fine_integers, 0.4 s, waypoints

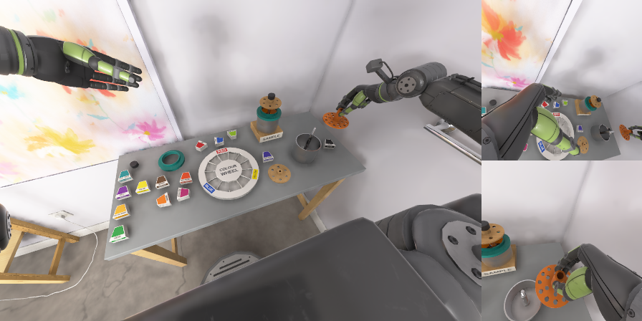R 445 -559 242, 23 29 -93, 79 -61 1, 16, tips 15 30 124, 24 60 125, 6 61 125, -10 43 56, -22 42 51. L 502 69 445, -9 -87 -48, -95 -8 31, 96, tips 15 12 123, 21 -106 124, 4 -106 125, -13 -107 122, -28 -104 102. Base. Camera 92 -28 607, 57 -21 -80, -34 -94 0
44491,-55867,24183,-26356,-12997,-5145,1576,1512,2958,12431,2400,5953,12547,573,6115,12547,-1005,4281,5582,-2200,4179,5073,50228,6874,44464,17025,-13076,6663,9600,1503,1196,12309,2111,-10563,12425,398,-10617,12531,-1256,-10692,12153,-2815,-10436,10223,0,0,0

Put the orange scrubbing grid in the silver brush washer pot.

43374,-55239,24522,-25970,-13489,-4978,77,1617,4718,11918,2177,5070,12255,608,5242,12132,-1017,4306,5573,-2130,4095,5139,50310,6868,44430,17043,-13076,6652,9600,1501,1196,12309,2112,-10563,12425,398,-10616,12531,-1257,-10692,12153,-2815,-10436,10223,-5,-14,3
